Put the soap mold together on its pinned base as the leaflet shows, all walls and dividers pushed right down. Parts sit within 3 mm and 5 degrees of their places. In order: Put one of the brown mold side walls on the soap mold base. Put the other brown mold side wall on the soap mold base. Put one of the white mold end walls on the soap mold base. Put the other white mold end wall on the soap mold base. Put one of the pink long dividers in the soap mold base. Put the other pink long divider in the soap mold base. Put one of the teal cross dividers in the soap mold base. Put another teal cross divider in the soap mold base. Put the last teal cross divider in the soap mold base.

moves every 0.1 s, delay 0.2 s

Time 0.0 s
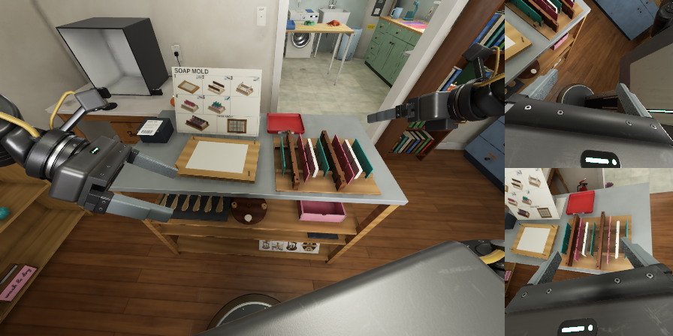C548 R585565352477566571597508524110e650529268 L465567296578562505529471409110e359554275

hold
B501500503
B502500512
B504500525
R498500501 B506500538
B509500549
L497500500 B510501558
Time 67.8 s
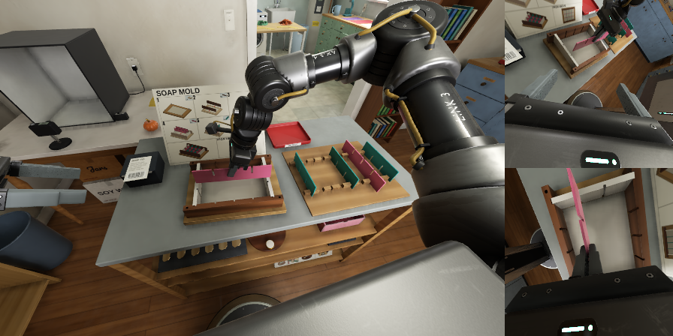C548 R480613343468595496487500599004e561527346 L422567301565562543571471436110e342555230

R500504500
R500502500
R500501500
R501501500
hold
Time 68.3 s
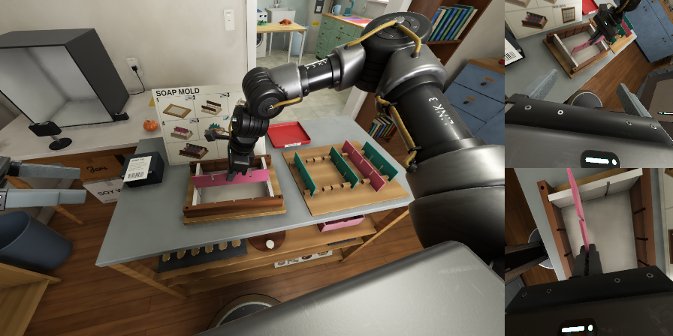C548 R480616343468595496486500599004e560529346 L422567301565562543571471436110e341555230

hold
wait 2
R500501500
R500502500
R500503500
R500503500
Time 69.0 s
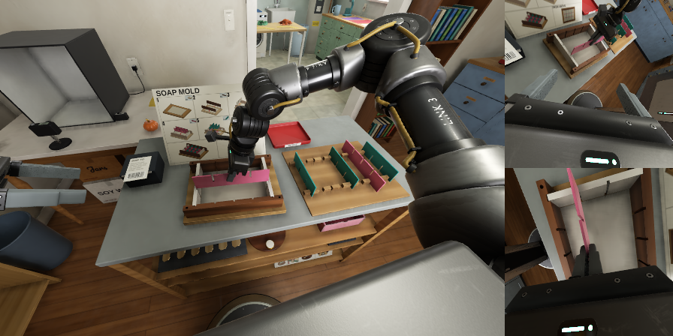C548 R480617343468595496486500599004e560529347 L422567301565562543571471436110e341555230

R500504500
R500505500
R500506500
R500506500
R500506500
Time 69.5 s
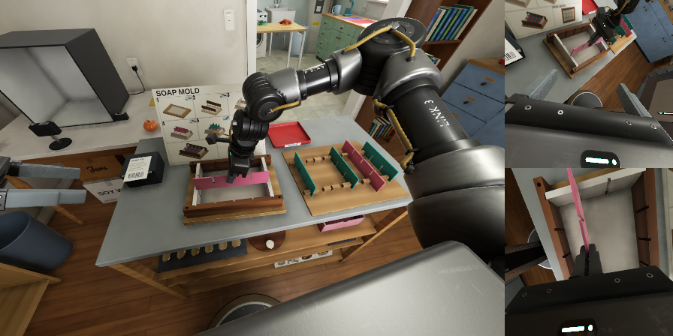C548 R480619343468595495486500599004e560531347 L422567301565562543571471436110e341555230

R500506500
R501506500
R501506500
R500506500
R500506500
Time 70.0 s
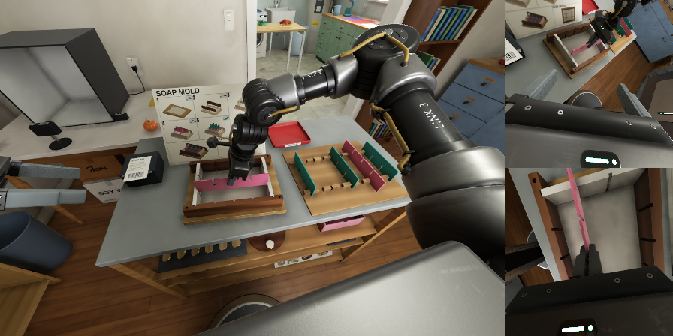C548 R480622343468595496486500599004e560533348 L422567301565562543571471436110e341555230

R500506500
R500506500
R500506500
R500505500
R500505500
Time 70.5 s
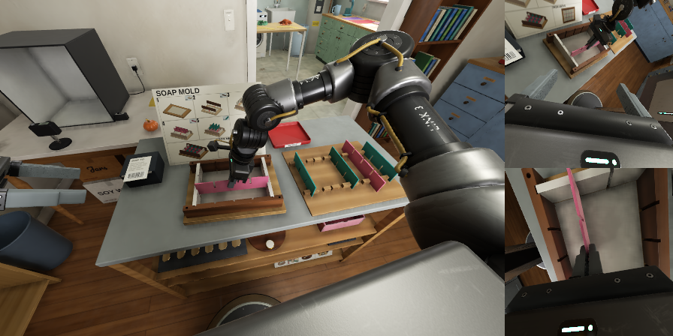C548 R480625343468595496486500599004e559535348 L422567301565562543571471436110e341555230

R500506500
R500506500
R500506500
R501506500
R501506500
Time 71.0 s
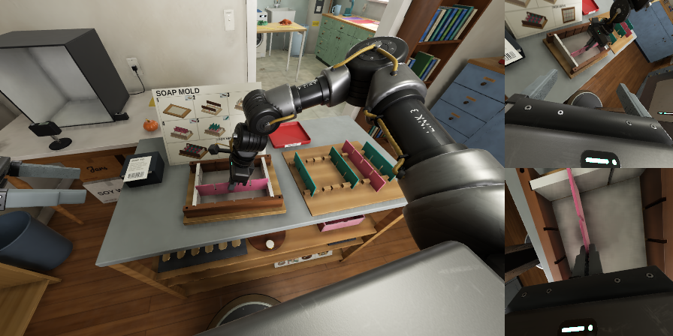C548 R480629343468595495486500599004e559538349 L422567301565562543571471436110e341555230

R500505500
R500505500
R500506500
R500500500
hold
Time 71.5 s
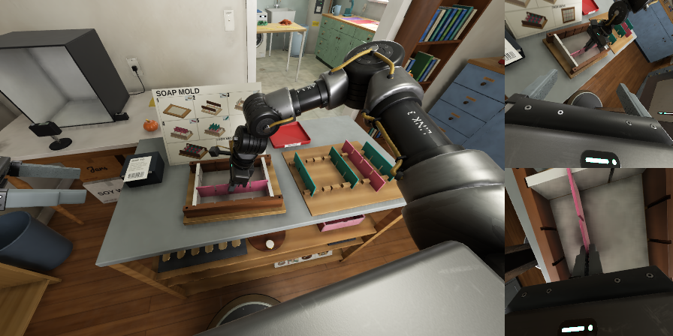C548 R479630343468595496486500599004e558539349 L422567301565562543571471436110e341555230

hold
hold
hold
hold
R501500500500500500518
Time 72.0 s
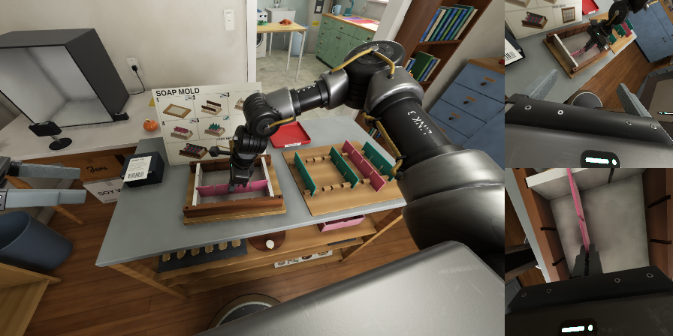C548 R479630343468595496486500599004e559539349 L422567301565562543571471436110e341555230

hold
hold
R500500500
hold
hold
R500499500
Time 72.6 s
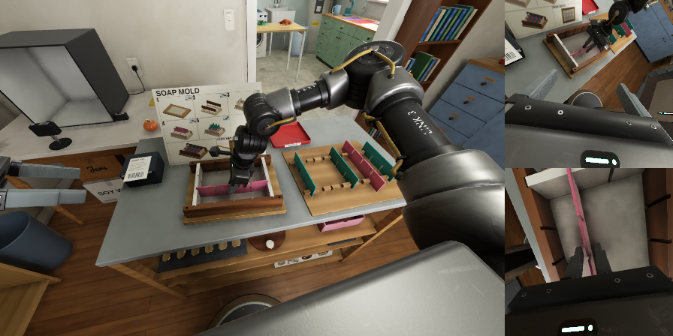C548 R480630343468595496486500599022e559539349 L422567301565562543571471436110e341555230

R500494500
R500487500
R500477500
R502469500
R507465502500502500500
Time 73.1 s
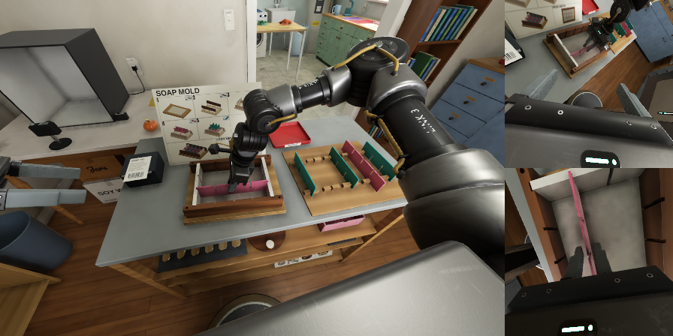C548 R480627343468595496486500599022e559538348 L422567301565562543571471436110e341555230

R515468504500505500500
R528478508500510500500
R542487512500514500500
R555493516500518501500e554496490
R563496518500521501500e560499486
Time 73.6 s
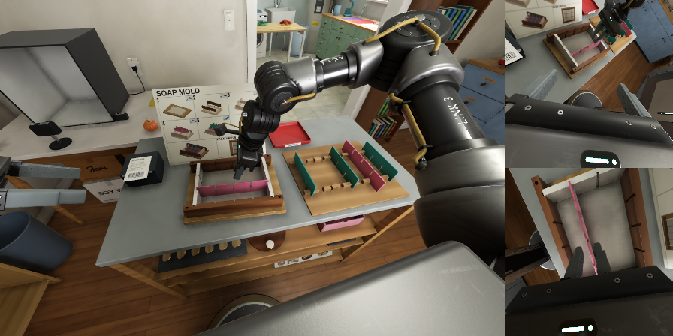C548 R488613345468595499496500600022e568528346 L422567301565562543571471436110e342555230

R567497519500523500500e562501482
R567498518500523500500e560503478
R566498519500522500500
R567498519500522500500
R567498519500522500500
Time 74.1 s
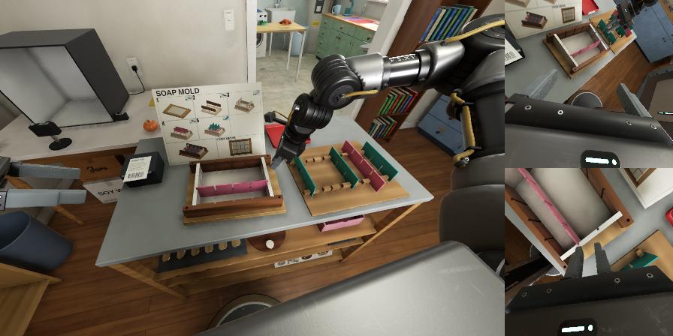C548 R519610355468594512533499594022e597528338 L422567301565562543571471436110e341555230

R568499519500523500500
R568500520500523500500e542511468
R567502519500522500500e537511468
R567503519500522499500
R567503519500522499500
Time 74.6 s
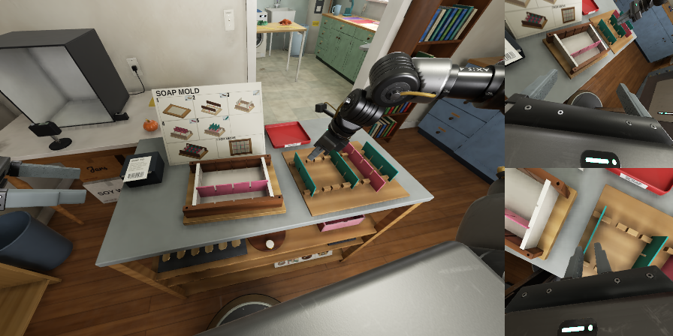C548 R557610366475594524569500572022e627535320 L422567301565562543571471436110e341555230

R568502519500523500500
R568503519501523500500
R567503518501522499500
R562504518501520499500e512507483
R550508514500517499500e507505490
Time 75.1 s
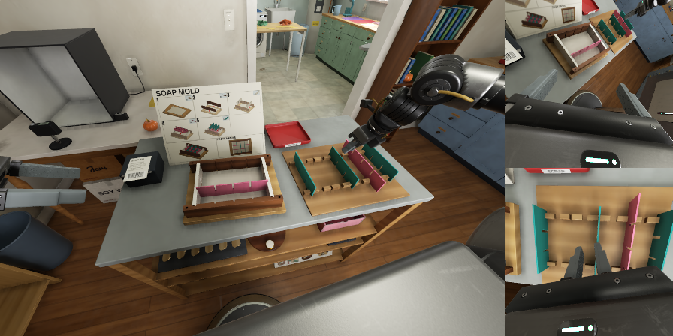C548 R587611374484594531590501544022e638542308 L422567301565562543571471436110e341555230

R537511511500513499500
R522515507500508499500
R510515504
R503511501
R501507500501500500500
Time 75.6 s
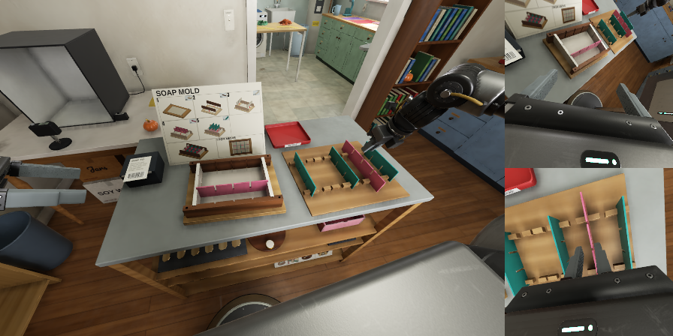C548 R607617379492594533598500522022e642546303 L422567301565562543571471436110e341555230

R500504500
hold
R499501501
hold
R500500500
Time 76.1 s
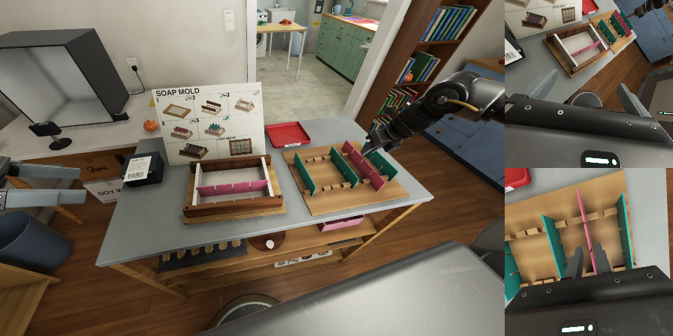C548 R608620380492594534598500522022e642547303 L422567301565563543571471436110e341555230

hold
hold
R500500500
R500503500
R500508500
R500515500
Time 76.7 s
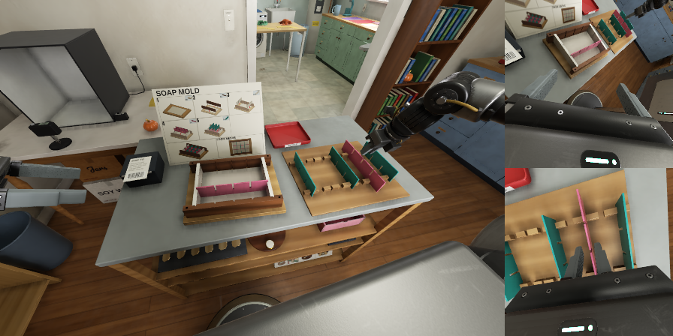C548 R608620380492594534598500522022e642547303 L422567301565562543571471436110e341555230

R500521500
R500524500
R500524500
R500518500
R500511500
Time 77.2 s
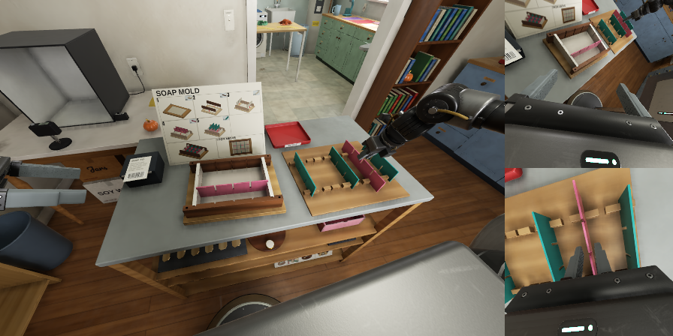C548 R608628380492594534598500522022e642549304 L422567301565563543571471436110e341555230

hold
hold
hold
R500500500500500500478
hold
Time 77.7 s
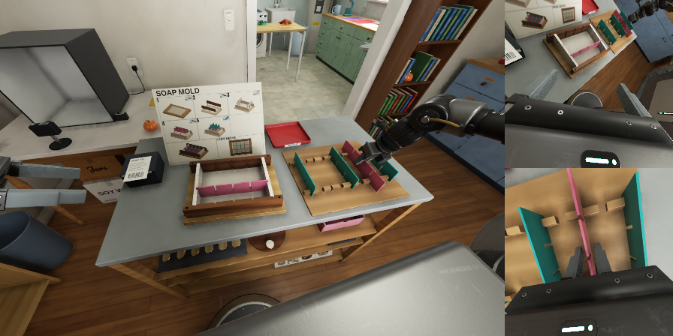C548 R608633380492594534598500522022e641551305 L422567301565562543571471436110e341555230

hold
hold
hold
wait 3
R500495500
R500489500
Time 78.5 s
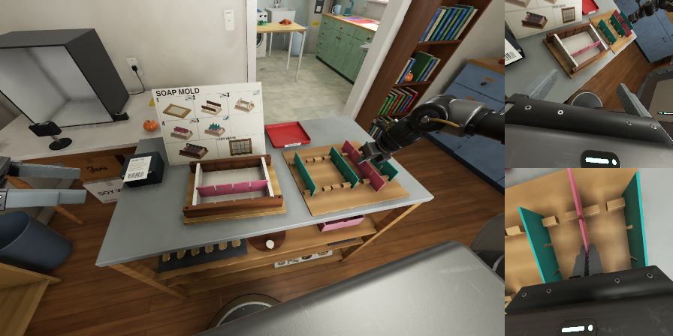C548 R608634380492594534598500522004e641551305 L422567301565563543571471436110e341555230

R500478500
R500469499
R500461499
R498458499
R493462499500498500500
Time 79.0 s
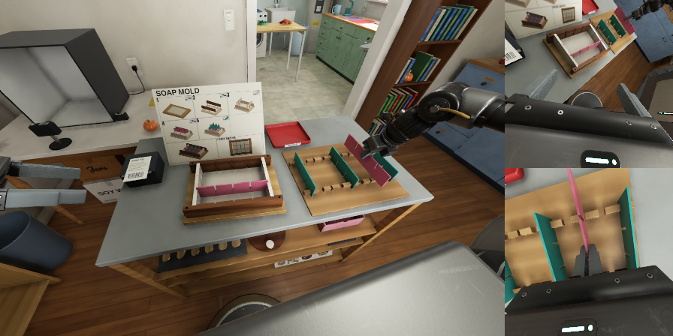C548 R608624380492594534598500522004e642549303 L422567301565563543571471436110e341555230

R485468498500495500500
R471478496500491500500
R456486494499486500500
R443493492499482500500
R434496490500479500500
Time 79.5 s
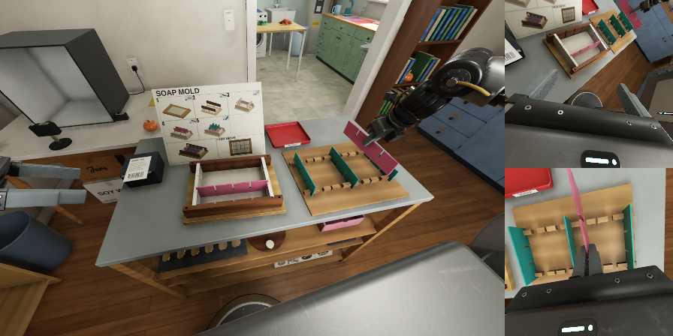C548 R599608378489593534595500530004e641545304 L422567301565563543571471436110e341555230

R430497489500477500500e479485525
R430497489500477500500e474483528
R431497489500477500500e471483529
R430498488500477501500e467486530
R430498488500477501500e463487530
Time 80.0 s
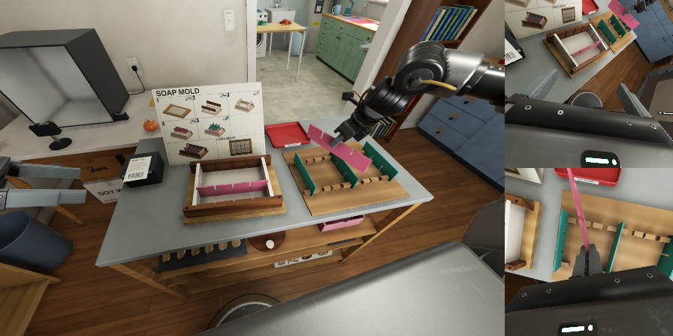C548 R566606373479594527578499563004e631538316 L422567301565563543571471436110e341555230

R430498488500477501500e459487530
R431499489500477500500
R431500489500477500500
R431502489500477501500
R431502488500477501500
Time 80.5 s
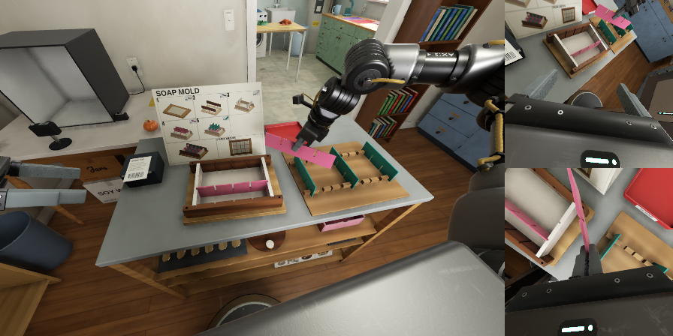C548 R528606367469594515543499590004e606530335 L422567301565563543571471436110e341555230

R432502488500478501500e443495521
R432502488500478500500
R436503489500479500500
R441505489500480500500
R452509492500484501500
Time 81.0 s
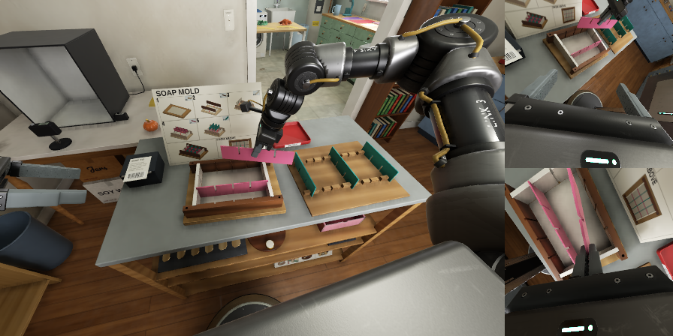C548 R497607361466594503508500600004e582528344 L422567301565563543571471436110e341555230

R465512494501488501500
R482515497
R493515499500498500500
R499513500
R500508500
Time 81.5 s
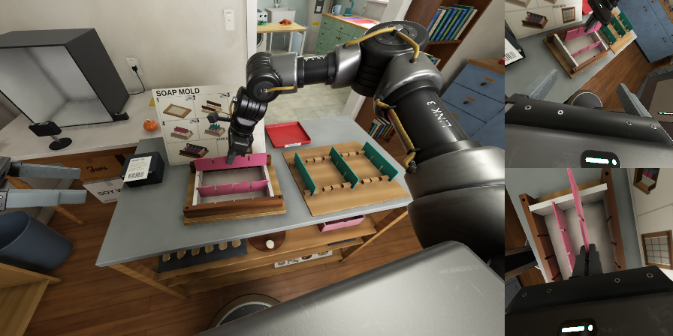C548 R478613358466594496487499599004e562531347 L422567301565562543571471436110e342555230

R501504500
R501502500
R501502500
hold
hold
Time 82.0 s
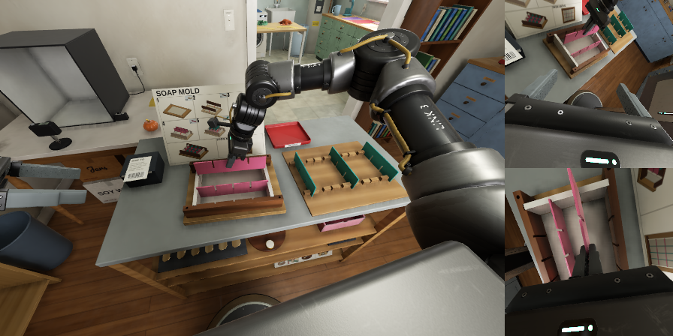C548 R478616358466594495487500599004e560534348 L422567301565562543571471436110e341555230

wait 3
R500501500500499501500
R499502500
R500503500
R500503500
R500504500
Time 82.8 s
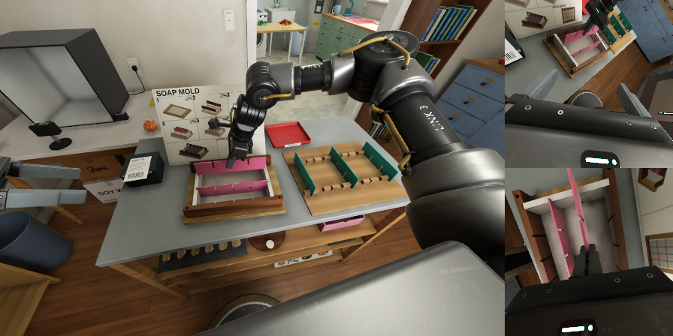C548 R478617358465594495486500599004e561535348 L422567301565562543571471436110e341555230

R500505500
R500506500
R500506500
R500506500
R500506500
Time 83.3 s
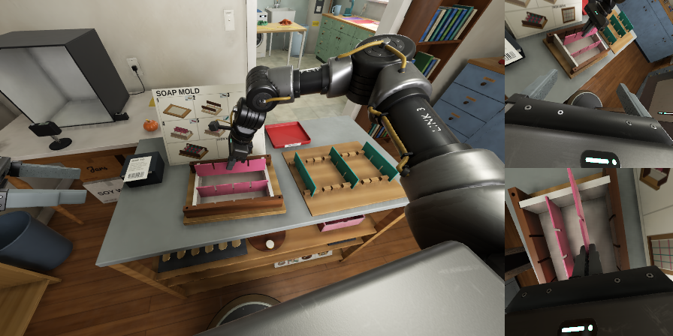C548 R478619358465594495486500599004e561537348 L422567301565562543571471436110e341555230

R500506500
R500506500
R501506500
R501506500
R500505500
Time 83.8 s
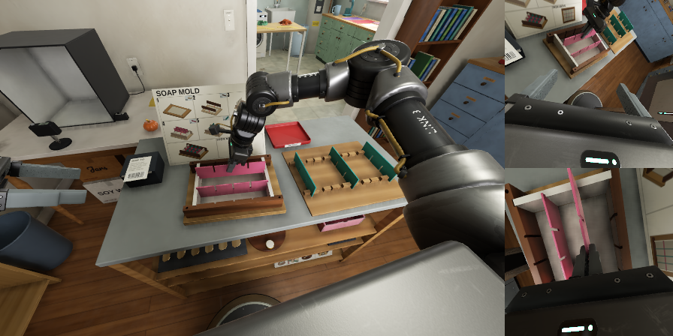C548 R477623358465593495486500599004e560539349 L422567301565562543571471436110e341555230

R500505500
R500506500
R500507500
R500506500
R500505500
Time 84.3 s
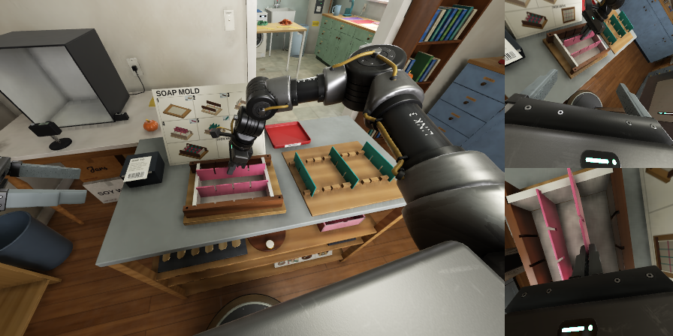C548 R478626358465594495486500599004e560541349 L422567301565562543571471436110e341555230

R500505500
R500506500
R500506500
R501506500
R501506500
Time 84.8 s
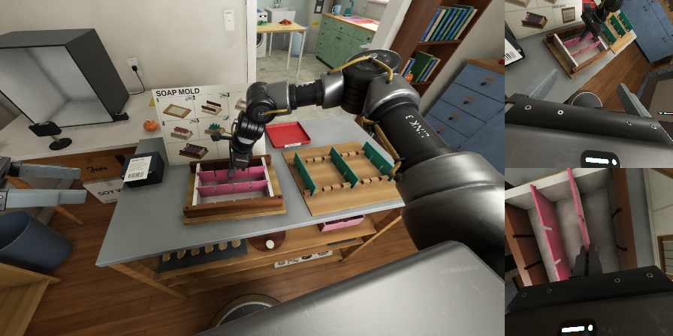C548 R477629358465593495486500599004e560543349 L422567301565562543571471436110e341555230

R500506500e498500500
R500506500
R500500500e500501500
Re501502500
hold
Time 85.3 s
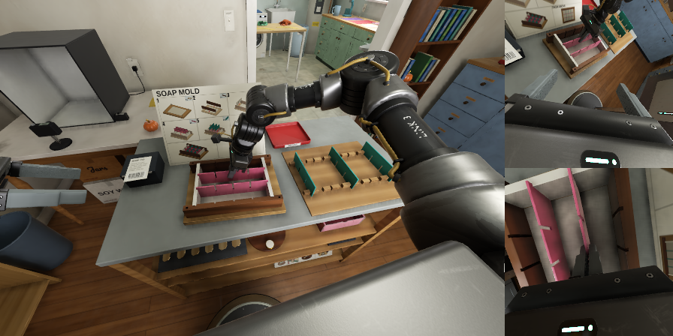C548 R477630358465594495486499599004e559543350 L422567301565562543571471436110e341556231

hold
hold
hold
R500500500500500500518
hold
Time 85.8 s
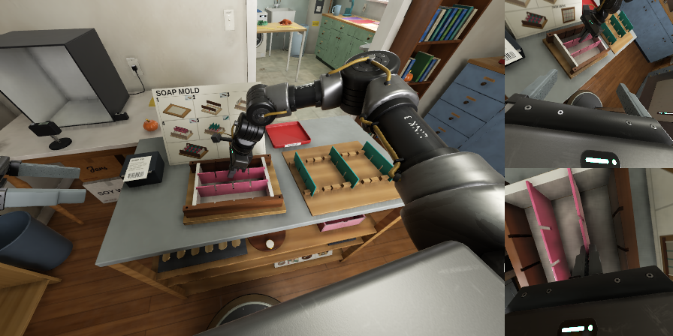C548 R478630358465594495486500599004e559543350 L422567301565562543571471436110e341555230

hold
hold
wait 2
R500497500
R500492500
R500482500
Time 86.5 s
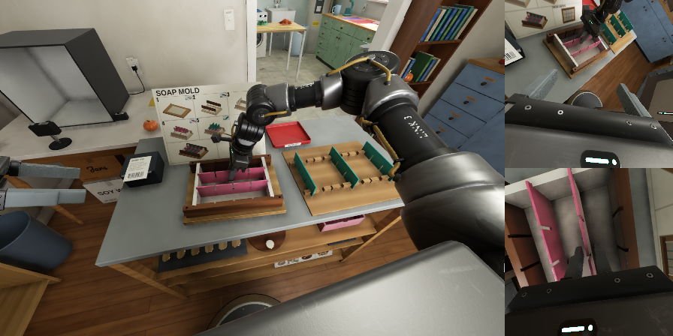C548 R478630358465594495486500599022e559543349 L422567301565562543571471436110e341555230

R501471500
R505465501500502500500
R511465501500505500500
R524472504500509500500
R539482506500515499500
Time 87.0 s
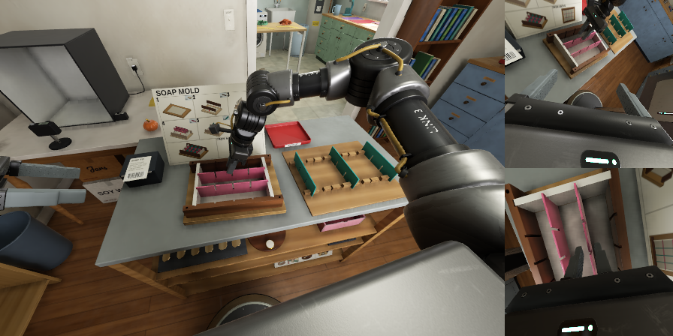C548 R479618358465594496488500599022e563535348 L422567301565562543571471436110e341555230

R553491509500521499500
R564495511500525500500
R569497512500527500500
R572497512499527500500
R571498511499527499500e556500477
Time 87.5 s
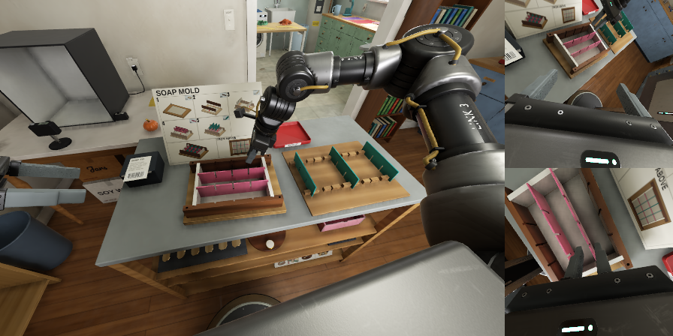C548 R499611361465594506516499599022e582532345 L422567301565562543571471436110e341555230

R571499511500528499500e552500474
R571500511500528499500e549503472
R572501511499528499500
R572502511499528499500
R572503511500528499500
